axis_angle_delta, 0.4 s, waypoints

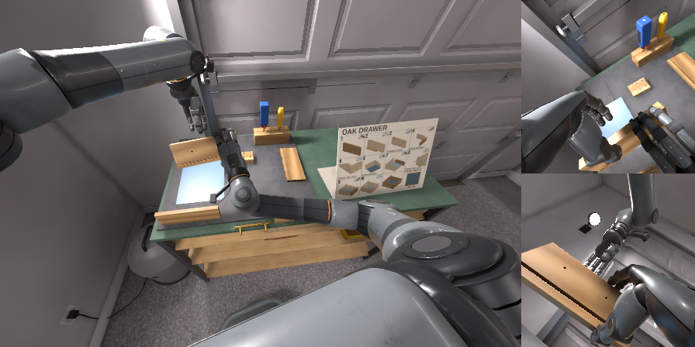R 609 -59 239, 90 -1 -43, 43 2 90, 78, tips 15 1 124, 28 95 125, 6 95 124, -17 95 121. L 652 -4 306, -44 1 -90, -89 7 44, 45, tips 17 -16 123, 26 -77 125, 6 -77 124, -15 -78 121. Base. Camera 124 -26 635, 62 -22 -75, -33 -94 0

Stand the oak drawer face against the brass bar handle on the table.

right position: 0.0 0.0 0.0; rotation: 0.99 0.13 -0.08 0.3; gripper: 6.3; thumb: 0.5 5.3 -1.1; index: -0.2 -2.8 -0.1; middle: 0.0 -1.7 -0.1; ring: 0.0 -0.8 0.0
left position: -1.0 0.0 -1.6; rotation: -0.35 -0.93 -0.07 0.2; gripper: 4.4; thumb: 0.0 -0.1 0.0; index: 0.0 0.1 0.0; middle: 0.0 0.1 0.0; ring: 0.0 0.2 0.0
base: 0.0 0.0 0.0
